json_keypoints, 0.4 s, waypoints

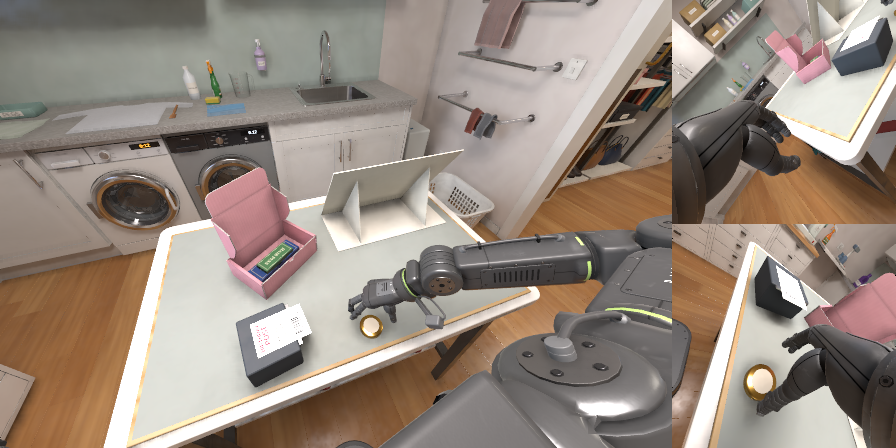R 325 -242 875, 2 2 -100, 59 81 2, 80, tips 13 -7 104, 20 86 105, 6 85 105, -8 34 55, -18 32 50. L 347 351 951, 21 -15 -97, -79 55 -26, 28, tips 12 -19 105, 18 -60 105, 3 -60 105, -10 -60 103, -23 -62 91. Base. Head -28 42. Camera 125 -39 1403, 66 -35 -67, -47 -88 0
{"right": {"points": [323.2, -243.8, 994.9, 296.1, -282.4, 873.7, 354.7, -201.4, 876.1], "thumb": [12.8, -6.9, 104.4], "index": [20.2, 85.8, 105.4], "middle": [5.6, 85.5, 105.3], "ring": [-8.4, 33.7, 55.3], "little": [-18.0, 32.4, 50.2]}, "left": {"points": [321.4, 369.1, 1066.8, 327.9, 364.6, 944.7, 366.1, 338.2, 957.2], "thumb": [12.4, -18.9, 104.5], "index": [18.2, -59.5, 105.1], "middle": [3.0, -59.6, 105.2], "ring": [-10.5, -59.6, 102.6], "little": [-22.8, -61.8, 91.4]}, "base": [0.0, 0.0, 0.000], "head": [-0.489, 0.733]}

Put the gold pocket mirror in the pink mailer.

{"right": {"points": [325.5, -246.3, 938.6, 298.3, -284.8, 817.5, 356.8, -204.0, 819.8], "thumb": [12.8, -6.9, 104.5], "index": [20.2, 85.9, 105.7], "middle": [5.6, 85.6, 105.3], "ring": [-8.5, 33.8, 55.3], "little": [-17.8, 32.4, 50.3]}, "left": {"points": [321.5, 369.2, 1066.8, 328.2, 364.5, 944.7, 366.0, 338.4, 957.1], "thumb": [12.5, -18.5, 104.4], "index": [18.2, -59.8, 105.0], "middle": [3.0, -59.7, 105.1]}, "base": [0.0, 0.1, 0.001], "head": [-0.487, 0.733]}
